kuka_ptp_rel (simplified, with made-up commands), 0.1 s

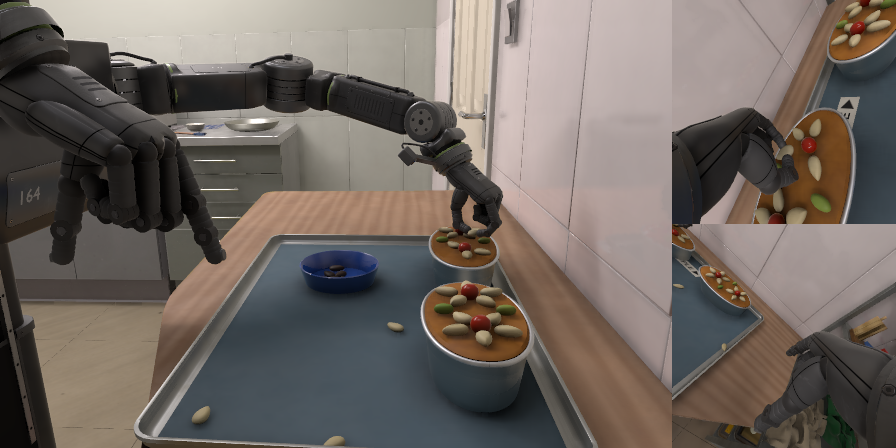R joints 117 88 -95 132 82 -76 39, 419 -309 1166, 0 0 -100, 99 13 0, 61, tips 12 -11 103, 13 89 104, 5 36 62, -8 33 55, -18 33 50. L joints 93 43 -107 70 102 -40 -7, 662 242 1010, -1 0 -100, -86 50 1, 4, tips 15 -26 90, 15 -49 92, 5 -37 54, -8 -35 49, -18 -34 44. Torso joints 785. Base. Camera 607 -600 1273, -19 94 -28, 98 19 -2

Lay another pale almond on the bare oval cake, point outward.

R: GRIP(60.7)
L: PTP_REL {A1 -0.19, A2 -0.06, A3 -0.13, A4 -0.03, A5 -0.21, A6 0.29, A7 0.39}
L: GRIP(0.0)
